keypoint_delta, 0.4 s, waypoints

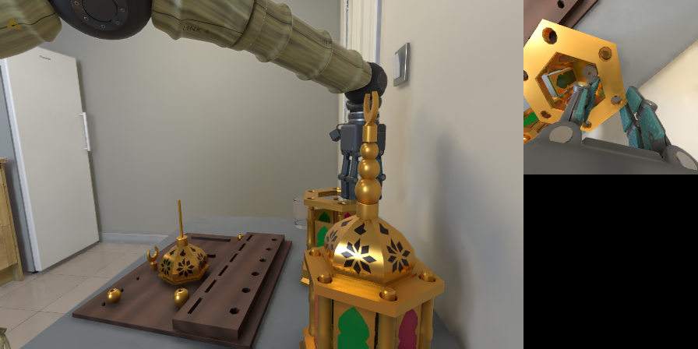R 218 141 600, 0 100 0, 94 0 33, 46. Base. Camera 334, 0 16 99, 100 3 0

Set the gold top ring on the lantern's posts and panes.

R499501501507500502494500497 B500500500
